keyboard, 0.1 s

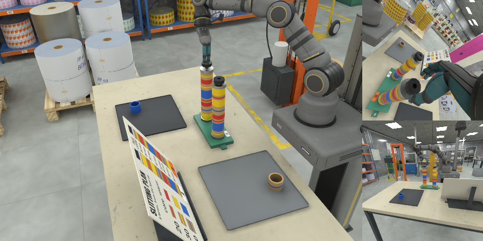R 71 548 1164, 0 100 0, -3 0 -100, 54, tips 12 6 105, 18 73 105, 3 72 105. Base. Camera 1646, -3 59 81, 100 5 0

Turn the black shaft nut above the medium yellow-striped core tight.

> f3 x1
